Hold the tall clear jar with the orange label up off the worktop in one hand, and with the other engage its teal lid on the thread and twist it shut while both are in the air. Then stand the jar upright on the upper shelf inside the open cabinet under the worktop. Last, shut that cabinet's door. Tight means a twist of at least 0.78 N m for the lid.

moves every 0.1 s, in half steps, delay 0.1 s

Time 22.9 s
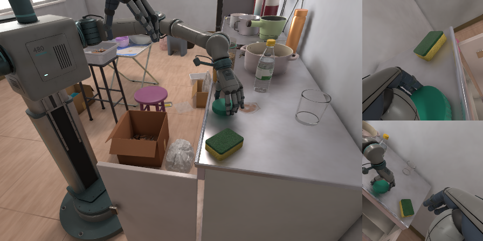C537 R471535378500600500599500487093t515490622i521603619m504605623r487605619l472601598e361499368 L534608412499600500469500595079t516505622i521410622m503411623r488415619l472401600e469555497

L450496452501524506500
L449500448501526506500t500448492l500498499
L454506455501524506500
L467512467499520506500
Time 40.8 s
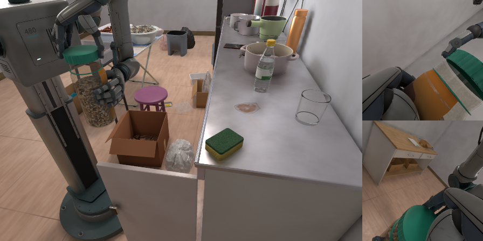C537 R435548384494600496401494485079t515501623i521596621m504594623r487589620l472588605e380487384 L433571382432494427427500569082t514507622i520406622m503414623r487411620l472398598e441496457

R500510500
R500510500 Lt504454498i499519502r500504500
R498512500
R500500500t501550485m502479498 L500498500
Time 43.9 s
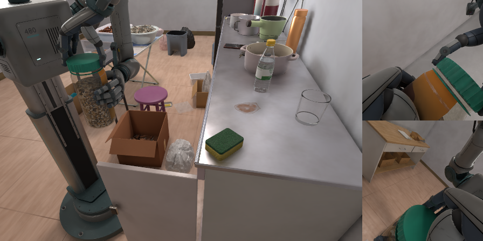C537 R434553384493600497401493508079t514502623i521596621m504594623r488590620l472588605e381489382 L433571382431494427427500569082t513507622i520406622m503414624r487411620l472398598e441497457

R496502501500586500500 L500498500
R495502503500592500500
R495502503498592500500
R495500505498592500500
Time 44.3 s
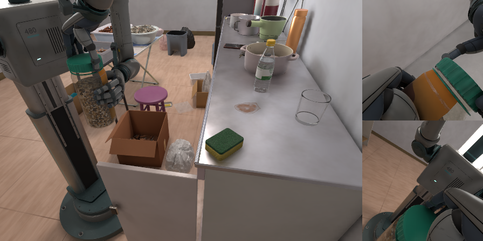C537 R434553384492600500420494560079t514502623i521596621m504594623r488590620l472588605e378488379 L433571382431494427427501569081t513507622i520407622m503414624r487411620l472398598e441497457

R495500505500590498500
R495500505498590498500
R497500508498590500500
R499502508498592500500
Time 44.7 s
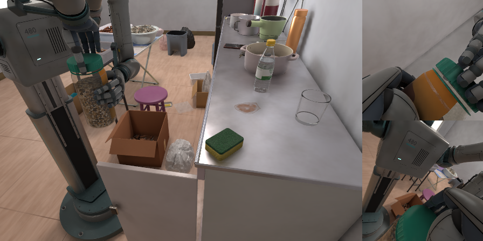C537 R433553385494600503485496599079t514501623i521596621m504594623r488590620l472588605e363480379 L433571382431494427427501569081t513507622i520407622m503414624r487411620l472398598e441497457

R499502508498592498500
R497502506498592500500
R497502506498590502500
R499502504496590499500
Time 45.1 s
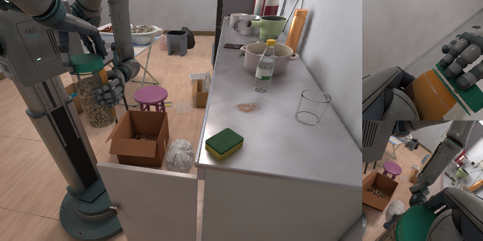C537 R434553386496600504544498590079t514502623i521596621m504594623r488590619l472588605e352476383 L433571382431494427427501569081t513507622i520407622m503414624r487411620l472398598e441497457

R502500498495592495500t504549486r501490501 Lt507454497i499516501r500506500
R504502499493590493500
R505502505489586492500
R505500507488586496500r501492500
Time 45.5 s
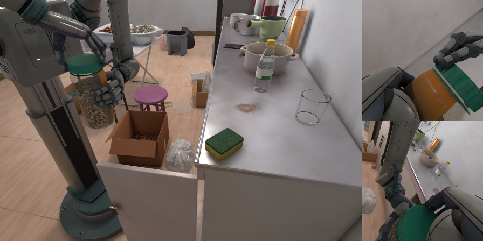C537 R434554385500600503593499537079t514502623i521596621m504594623r487590620l472588605e328489357 L433571381431494427427500569080t514506622i519408622m503413624r487411620l472398598e441497457

R504500503494596497500
R504502499503606496500
R505502497501608496500
R506500499496600497500
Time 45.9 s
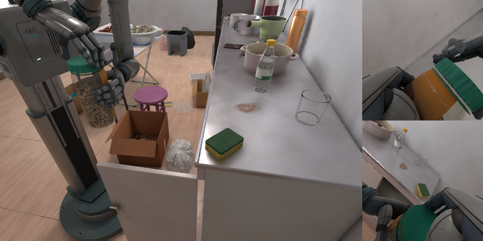C537 R435554386502600502595499468079t514502623i521596621m504594623r487590620l472588605e332485363 L433571382431494427427501569080t514506622i519408622m503413624r487411620l472398598e441497457

R506500501494588499500
R502502498496582499500
R501502496496576499500
R501500496496566499500t504549486r501491501 Lt504455497m501520497r501507500
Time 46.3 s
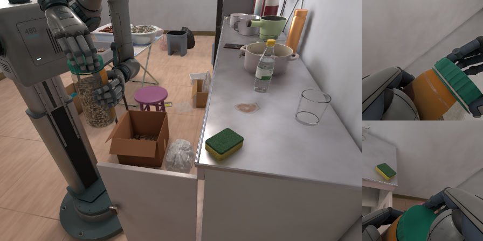C537 R436554386503600500556498417079t514502623i521596621m504594623r487590620l472588605e344476379 L433571382431494427427501569080t514506622i519408622m503413624r487411620l472398598e441497457

R500500498496556499500
R500500500496546501500
R500502498496540501500t506549486m500478498r501492500
R498502498498534500500
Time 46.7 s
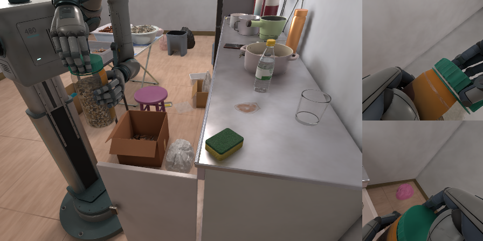C537 R436554386502600497520497402079t512502623i522596621m505595623r488591620l472588605e352474390 L433571382431494428428501569080t514506622i519408622m503413624r487411620l472398598e441497457

R498500498498528500500
R498500498498524500500t509549486
R498502498498522500500
R498502498498518500500t512549486m499477498r500489501
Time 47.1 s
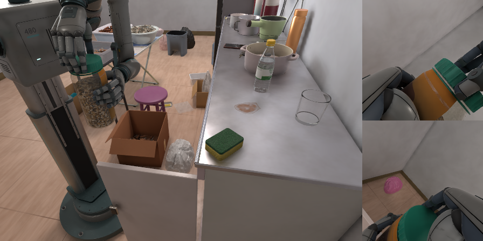C537 R436554385501600496502496400078t508502623i523595622m505595623r488592620l472588605e355474395 L433571382430494429429501570080t513506622i519408622m503413624r487411620l472398598e441497457

R498500498498516500500
R498500500498514500500t516549486r499489501
Rt518550486i496471501m498476498
hold
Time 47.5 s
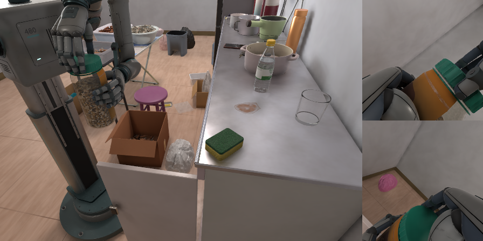C537 R436554385501600496495496400078t506503623i523595622m506596623r488593620l472588605e356475397 L432571382429494430430501571081t513506622i520408622m503413624r487411620l472398598e441497457

Rt520550486m497476498r499489501
hold
Rt511527498i497486502m498488500r500495501e506502499
Rt499500500i501500500m501500500r501500500
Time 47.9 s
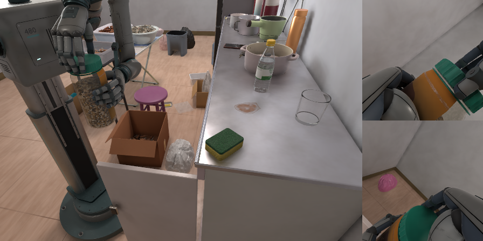C537 R436554385501600496496496400079t507502623i523595622m505596623r488593620l472588605e356475396 L433571382429494430430501571081t513506622i520408622m503413624r487411620l472398598e441497457

R498502498t499498500i500502500m501502500r500502500l500502499
Rt501497499i500503499m500504500r500504500l500504499
Rt504488498i498507498m499508500r499510500l500508497
Rt508485498i497507498m498507500l500512495
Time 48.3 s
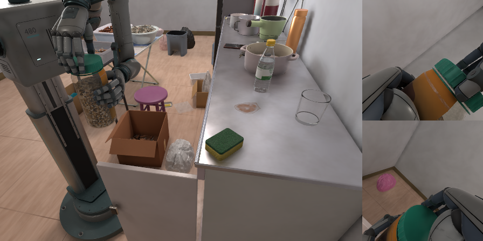C537 R436554385501600495493495400089t506496622i524600620m506600623r488598620l472592603e357475396 L433571382431494428428501569080t515506622i519408622m503413624r487411620l472398598e441497457

Rt508490500i497506498r499506499l499510495
Rt506499501i498502500r500503499 Lt502455497i501515502m502520497r500507501
R500494500
R500488502t501504501
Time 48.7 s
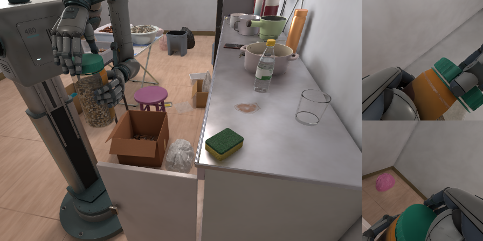C537 R436554385501600495492495400093t514488622i521604619m504605623r488605619l471601599e357475396 L433571382432494427427500569081t515506622i520406622m503413624r487411620l472398598e441497457

R500478498500498500500t501502500e492498489 Lt501455497r500505500
R501470494500494500500e487500476
R503468482502490498500e484502459
R504472470503484496500e479506436 L502500500
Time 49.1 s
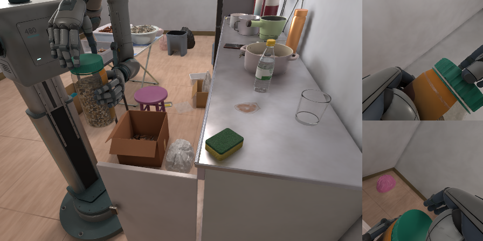C537 R436549384501600495495495400093t515490622i521604619m504605623r488605619l471601599e356475394 L433571382432494427427500569081t514506622i520406622m503413624r487411620l472398598e441497457

R508480461505476495500e477516412 L510504503502494500500
R509490451505470495500e475528393 L521510509502488500500
R510498445505466495500e474542389 L534516515502482500500
R512500443505464493500e472554389 L551524522502476500500
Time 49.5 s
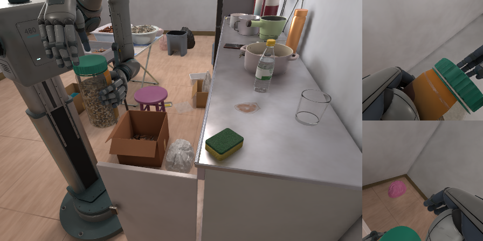C537 R439545373505600500517499401093t515490622i521604619m504605623r488605619l471601598e349481370 L438573384438495422422499562081t514506622i520406622m503413624r487411620l472398598e443498458

R510504445505466493500e471560399 L561528527502470498500
R509510451505466493500e468560416 L567530528502466498500
R508520457505466493500e468560431 L568534530502464498500
R506528462505466493500e469562439 L570534531502464500500t501455497
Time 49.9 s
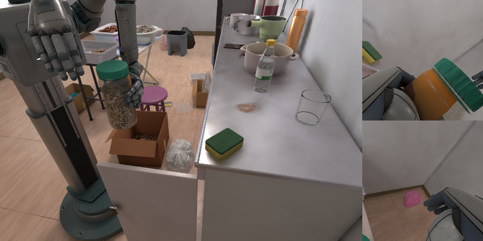C537 R441548362510599507542502409093t515490622i521604619m504605623r488605619l471601598e343494351 L453580389458496409409500542081t514506622i520406622m503413624r487411620l472398598e448503459

R505534466505466493500e468564445 L571534529504464501500
R507538469505466493500e469566451 L569536528504464501500
R506540471505466493500e469560461 L569538528502464498500
R504542472505464495500e470556467 L569540528504464499500
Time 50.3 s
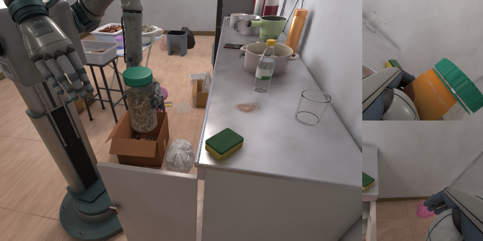C537 R443556355512598513564502423093t515490622i521604619m504605623r488605619l471601598e336507340 L469588395484498401401499516081t514506622i520406622m503413624r487411620l472398598e454510460

R504542472505464495500e472554472 L569538526504464501500
R506540471505466493500e475554476 L569540526502464500500
R507540469505466493500 L563538526502466500500
R504540470505466493500 L553532522504470501500
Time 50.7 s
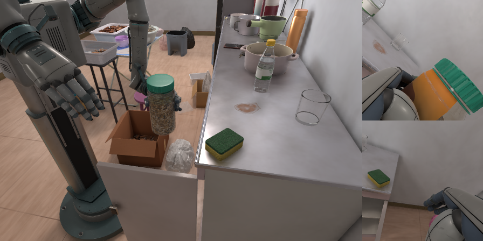C537 R444565349512597520582502443093t515490622i521604619m504605623r488605619l471601598e331519335 L485597401511499401401499489081t513506622i520406622m503413624r487411620l472398598e458518460

R504540470505466493500 L542522516502476500500
R504540470505464493500 L527514510502484500500
R506540471505464495500 L515508506502492500500
R506542471505466495500
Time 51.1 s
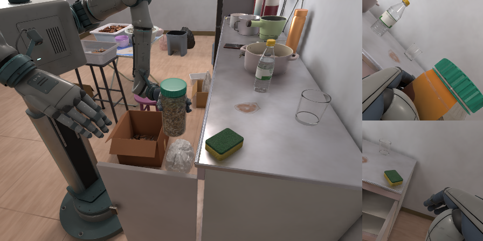C537 R445574343510596527594500466093t515490622i521604619m504605623r488605619l471601598e329527333 L493601404523501403403499477081t513506622i520406622m503413624r487411620l472398598e460522461

R506538473505468493500
R504532474503472492500
R503524480503478494500
R502516488503484496500
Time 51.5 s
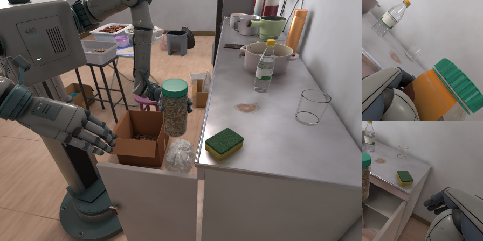C537 R446580338509594532599496485093t515490622i521604619m504605623r488605619l471601598e331531332 L493601404523501403403499476081t513506622i520406622m503413624r487411620l472398598e460522461

R501510496
R500502500500498500500
hold
hold
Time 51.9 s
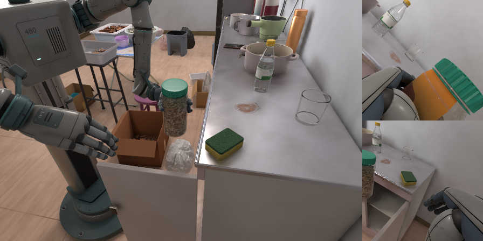C537 R446582337508594533599495490093t515490622i521604619m504605623r488605619l471601598e332532331 L493601404523501403403499477081t513506622i520406622m503413624r487411620l472398598e460522461

hold
R500502500 L500500500
R500508500e500514500 L500506500e500508500
R498516500e500522500 L498516500e500518500
R498526500e498528500 L498526500t503455497r500506500e500526502
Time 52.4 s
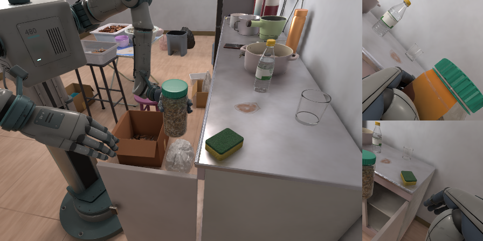C537 R447583337508594533599496490093t515490622i521604619m504605623r488605619l471601598e333533331 L493603404523501403403499477081t513506622i520406622m503413624r487411620l472398598e460523461

R500534500e500536500 L500532500e500534502
R500542500e500542500 L500540500e500540500
R500548500e500544500 L500546500e500548498
R500552500e500544500 L500552500e503552496
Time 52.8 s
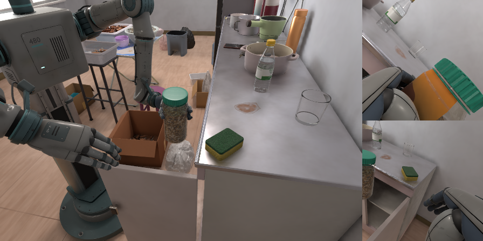C537 R447593337508594533599495490093t515490622i521604619m504605623r488605619l471601598e332543331 L493612404523501403403499477081t514506622i520406622m503413624r487411620l472398598e460533460

R498544500e500540500 L500542500e502544498
R498534500e500534500 L498532500e500534500
R500532502e500534500 L498530502e500532502
R500532502e500534500 L498532502e500534502
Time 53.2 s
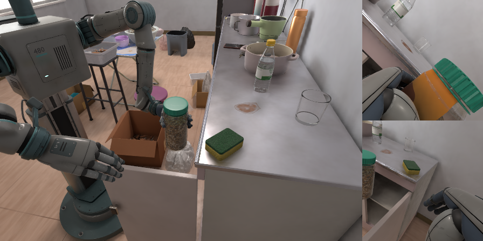C537 R446602337508594533599495490093t515490622i521604619m504605623r488605619l471601598e332551331 L493621404523501403403499477081t514506622i520406622m503413624r487411620l472398598e460542460

R500534500e500536500 L500534500e500534502
R500536500e500538500 L500534500e498536500
R500540500e500538500 L500536500e500538500
R498536500e500536500 L500534500e500536500
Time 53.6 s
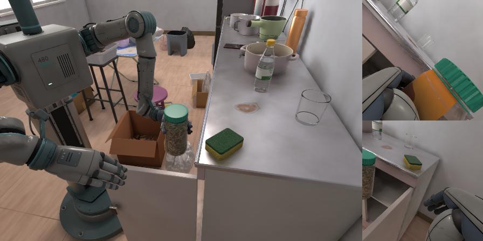C537 R447610337508594533599496490093t515490622i521604619m504605623r488605619l471601598e333559331 L493629404523501403403499477081t514506622i520406622m503413624r487411620l472398598e460550460

R498534500e500534500 L500534500e500536500
R500532502e500534500 L500532500e500532502
R500536502e500536500 L498534500e500536502
R500536500e500538500 L498534500e500536502
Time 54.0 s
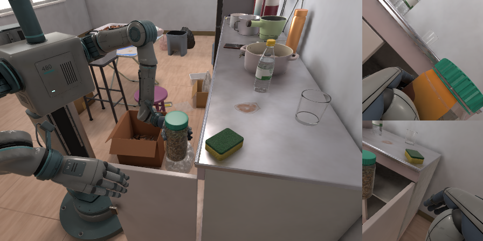C537 R446618337508594533599496490093t515490622i521604619m504605623r488605619l471601598e332567331 L493637403523501403403499477081t514506622i520406622m503413624r487411620l472398598e460558460

R500536500e500538500 L500536502e500536500
R498536500e500536500 L500534500e500536500
R498534500e500534500 L500532500e498532500
R500536500e500536500 L498534500e500536500
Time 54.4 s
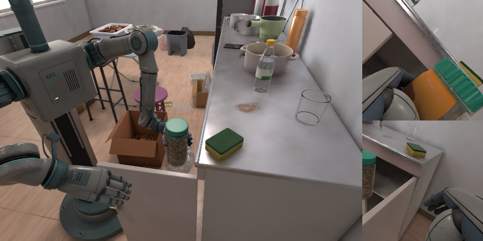C537 R446626337508594533599496490093t515490622i521604619m504605623r488605619l471601598e332575331 L493645404523501403403499477081t514506622i520406622m503413624r487411620l472398598e460565460

R500534500e500534500 L498532500e500534502
R500534500e500536500 L500534500e500536502
R500538502e500540500 L500536502e500538500
R500536500e500536500 L500534502e500536500
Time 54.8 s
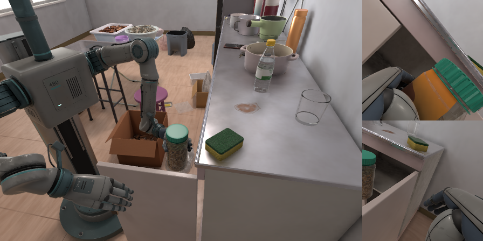C537 R447633337508594533599495490093t515490622i521604619m504605623r488605619l471601598e332581331 L493652404523501403403499477081t514506622i520406622m503413624r487411620l472398598e460571460

R498534500e500532500 L500532500e500534500
R498530500e500532500 L500530500e500532502
R500532500e500534500 L500532500e500532502
R500536500e500536500 L500534500e500536500
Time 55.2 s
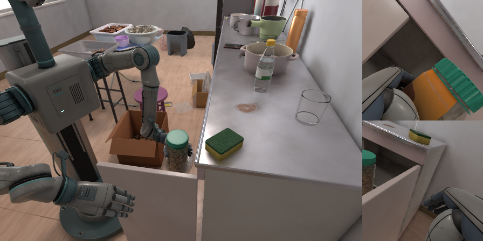C537 R446640337508594533599495490093t515490622i521604619m504605623r488605619l471601598e332588331 L493659404523501403403499477081t514506622i520406622m503413624r487411620l472398598e460579460

R500534500e500534500 L500532500e498532500
R498532500e500536500 L498530500e498532502
R500528502e500538500 L498528500e497530504
R500522500e500532500 L500520500e499522506
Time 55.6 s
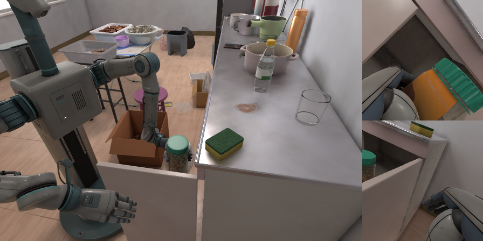C537 R446647337508594533599496490093t515490622i521604619m504605623r488605619l471601598e332596331 L493667404523501403403499477081t514506622i520406622m503413624r487411620l472398598e460586460

R500512500e500518500 L500510500e499514504
hold
hold
hold
hold
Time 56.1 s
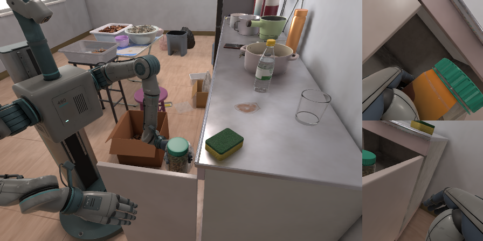C537 R447649337508594533599495490093t515490622i521604619m504605623r488605619l471601598e332600331 L493669404523501403403499477081t514506622i520406622m503413624r487411620l472398598e460589461

Rt500509500i500492502m500492499r500491500l501494503 L508500499500496500500
Rt500513500i500489503m500488499r500488500l501492504 L521500495500492500500
Rt500512500r500489500l501492504 L540500490500484500500
Rt500512500i500494502m500488500r500489500l500493503 L554500488500478498500
Rt500511500i500485501m500487500r500489500l500492503 L571498484500472498500
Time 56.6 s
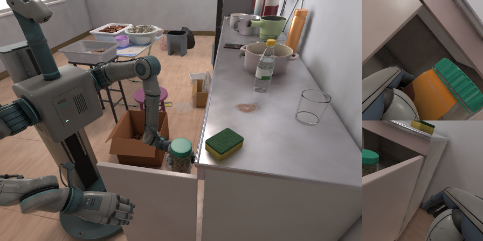C537 R447650337508594533599496490076t515502622i521594622m504593622r488593620l472593603e332600331 L499669402532500405405499468081t514506622i520406622m503413624r487411620l472398598e461592461

Rt500510500i500481501m500487500r500489500l500491503 L582498480498468498500
Rt500507500i500485500m499488500r500489500l500492502 L586500478498466498500t504455497r501507500
Rt500505500i500487500m499488500r499489500l500491502 L586500478500464498500
R499500504t500505500i500488500m500489500r499488500l500492502 L590498477500464498500
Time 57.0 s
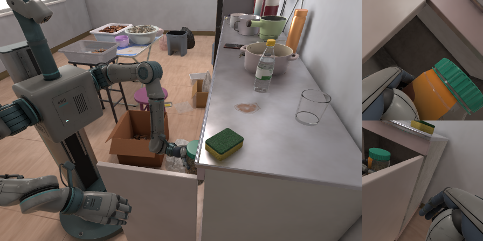C537 R447650337508594533599496490048t515514622i521575623m504577623r488579620l472583606e332600331 L518669398553498415415501447081t514506622i520406622m503413624r487411620l472398598e462599460

R501500506500498500500t500506500i500489500m500488500r500487500l500492502 L586498476500466498500
R502500512t500507500i500488499m500489500r500487500l501483501 L580500478500468498500
R505500521t500508500i500495499m500489500r500489500l501489500 L574506481500472500500
R508500527500498500500t500511500i500496499m500495500l501490500 L563512485500480500500
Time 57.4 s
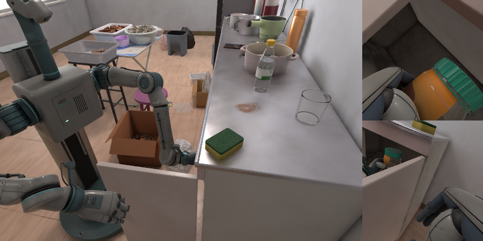C537 R447650339507594533599496491029t515520622i521563623m504564623r487565620l472572608e333600331 L535669394571497429429501429081t515506622i520406622m503413624r488411620l472398598e462608457

R509502532t500512500i500498500m500496500l500494500 L548518489500488500500
R509502534500498500500t500512500 L533520493500494500500
R509500534500498500500t501509497i500497500m500496499 L521518495
R507500531t500504500i500499500m500499500 L513514496
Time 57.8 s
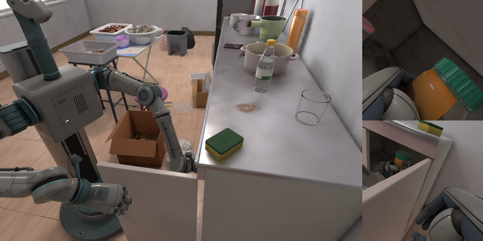C537 R449650346507594533600496492009t515534622i521558622m504557623r487559620l472560608e335598331 L547674392578496438438501422081t515506622i520406622m503413624r488411620l472398598e459623453

R506500525500498500500t501511496i500494499m500497499 L507508497
R503500519t502522490i500488496m501494497 L502502498
R502498510t499499501i500501500m500502500 Lt502455497m501519497
R501498506i500504501
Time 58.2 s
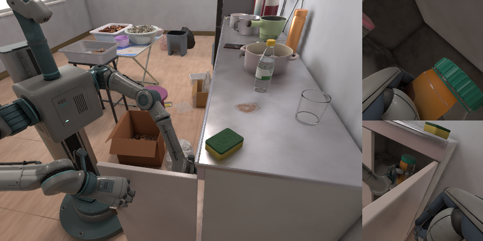C537 R450650351506594533600496493000t516545618i521554621m504553621r487559620l472560608e337597331 L548675392578496438438501422081t515506622i520406622m503413624r488411620l472398598e459625453

R500500502
hold
Rm500500501
L500498500
